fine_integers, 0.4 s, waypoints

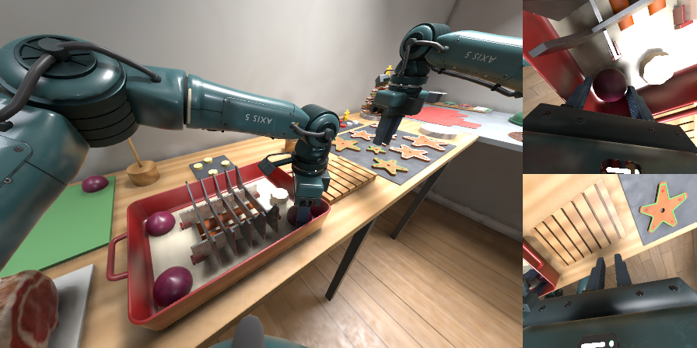R 540 -355 150, 1 1 -100, 25 -97 -1, 18. L 404 -112 30, 0 1 -100, 99 -15 -1, 62. Base. Head -3 34. Camera 118 -5 339, 82 -5 -56, -5 -100 0
53983,-35509,15013,-31064,-4026,-99,1801,40433,-11172,3049,-23813,-20373,-7,6210,0,0,0,-548,6001

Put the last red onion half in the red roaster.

53983,-35503,15002,-31067,-4017,-83,1801,40330,-10990,9242,-23900,-20277,19,6210,4,2,2,-544,6000
